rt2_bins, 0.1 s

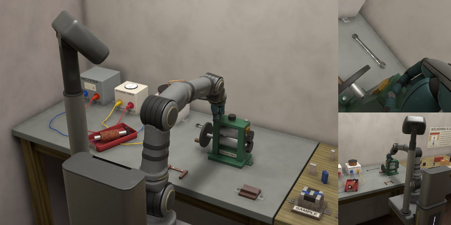R 514 12 162, 0 0 -100, 100 9 0, 2, tips 15 28 91, 15 49 92, 5 37 54. Base. Camera -874 -621 961, 76 46 -45, 51 -86 -1

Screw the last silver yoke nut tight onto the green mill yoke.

0 127 128 128 128 129 94 255 128 128 128 128 128 128 128 129 128 128 128 128
